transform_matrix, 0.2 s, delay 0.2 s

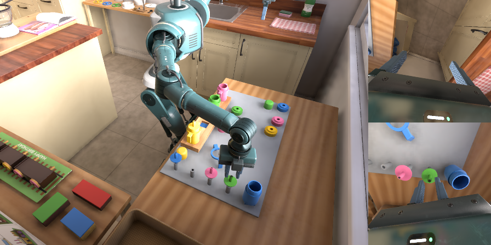R 453 -629 125, 0 0 -100, 98 19 0, 27. L 430 416 340, 0 0 -100, 0 100 0, 110. Base. Camera 441 -1120 791, -23 70 -68, 95 32 0
right matrix: -0.188 0.982 -0.002 0.453 0.982 0.188 -0.003 -0.629 -0.002 -0.003 -1.000 0.125; gripper: 0.027
left matrix: -1.000 0.000 0.000 0.430 0.000 1.000 0.000 0.416 0.000 0.000 -1.000 0.340; gripper: 0.110
base: 0.000 0.000 0.000

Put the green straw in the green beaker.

right matrix: -0.189 0.982 0.005 0.453 0.982 0.189 0.000 -0.629 -0.001 0.005 -1.000 0.099; gripper: 0.009
left matrix: -1.000 0.000 0.000 0.430 0.000 1.000 0.000 0.416 0.000 0.000 -1.000 0.341
